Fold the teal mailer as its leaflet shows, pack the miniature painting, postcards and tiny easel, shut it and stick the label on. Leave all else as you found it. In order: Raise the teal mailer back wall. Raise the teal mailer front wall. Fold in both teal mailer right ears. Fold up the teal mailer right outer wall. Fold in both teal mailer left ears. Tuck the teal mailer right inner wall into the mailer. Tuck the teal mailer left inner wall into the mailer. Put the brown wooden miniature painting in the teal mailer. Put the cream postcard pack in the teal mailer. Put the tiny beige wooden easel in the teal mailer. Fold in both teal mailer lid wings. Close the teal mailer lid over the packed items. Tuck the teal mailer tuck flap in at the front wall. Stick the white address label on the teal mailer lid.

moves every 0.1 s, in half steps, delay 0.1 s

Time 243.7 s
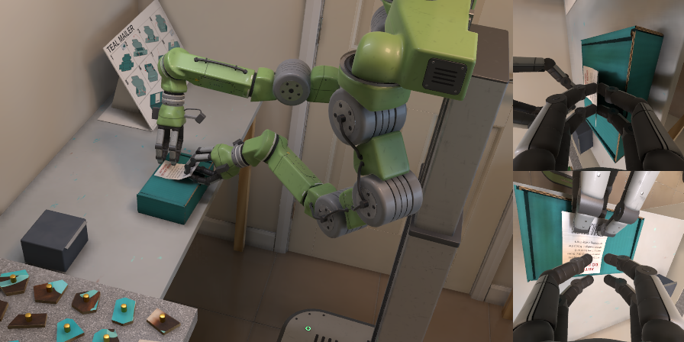C537 R456756593495593463487463408016t519484647i518516646m482516646r482484647e536698606 L473762591421554527552584483000t518504645i518492645m482492645r482503644e560721507

R504530501
R504528499
R504524499
R502520499
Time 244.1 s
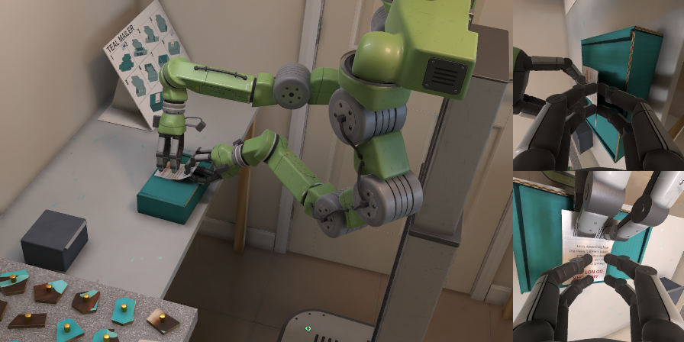C537 R456762593495593463487463408014t519486646i518516646m482516646r482484647e536701606 L473763591421555527552584482000t518504645i518492645m482492645r482503644e560721507

R502522499
R504522499t500496501 L503496501
R505522496t499493502
Rt499491504r500495502
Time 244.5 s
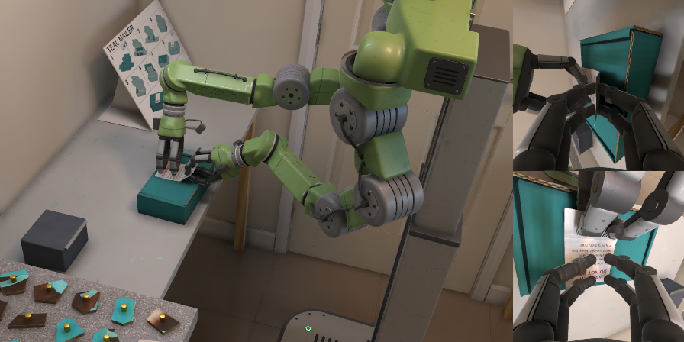C537 R456764594494593464488463408009t519490643i518516646m482516646r482488644e536701606 L473763591421555527552584482000t518504645i518492646m482492645r482504645e560721507

R504518494t499489505r500493503
Rt499488506r500492504
Rt499486506r500491504
Rt499485506r500490504
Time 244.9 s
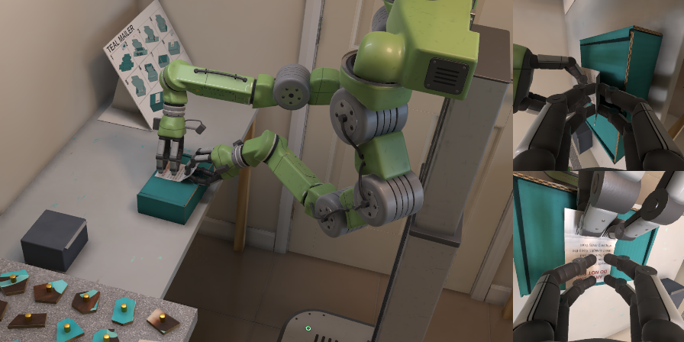C537 R456764594494593464488463408010t519490644i518516646m482516646r482488645e536702606 L473763591421555527552584482000t518504646i518492646m482493645r482504645e560721508

Rt499484506r500489504
Rt499483506r500489504 Lt500495497i500511494m500510495r500491496
Rt498482506r500488504 L501492502t500498500i500504499m500503499r500497499
Rt498482506r500488504 L499488503t500501500i500499500m500499500r500501500
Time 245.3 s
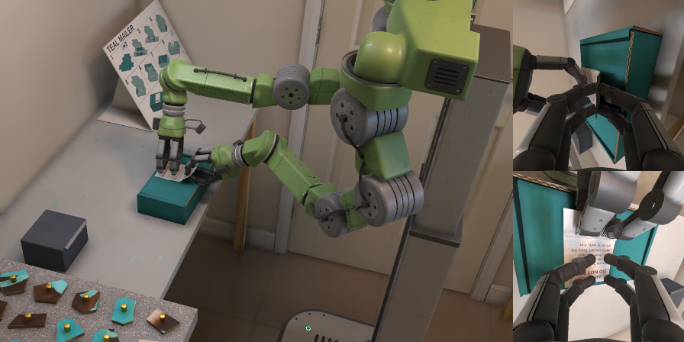C537 R456764594494593464488463408011t519489645i518516646m482516646r482487645e536701606 L473763591421555527552584482000t518505646i518492645m482493645r482504645e560721508

Rt498481505r500487504 L498486501t500501500i500498500m500499500r500501500
Rt498481505 L496490501t500501499i500498500m500498500r500501499
Rt498480505r500487504 Lt500501499i500497500m500497500r500501499
Rt498480505 L500494500t500500499r500500499
